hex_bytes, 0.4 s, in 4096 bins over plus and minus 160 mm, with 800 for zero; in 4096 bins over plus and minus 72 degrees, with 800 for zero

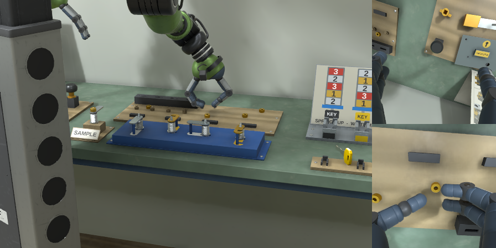R 55 522 1508, 0 100 -1, -99 0 13, 19, tips 0 -18 129, 12 17 130, -12 18 131. L -368 337 1615, 14 99 -2, -98 15 10, 126, tips 0 75 145, 12 -74 147, -12 -74 147. Base. Camera 552, -1 35 94, 100 1 0

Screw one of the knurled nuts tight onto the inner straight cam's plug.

8008018077FD7F9802DA78008008008008008008008008008057FF7FE800800800000800800800800800800800800800800800800
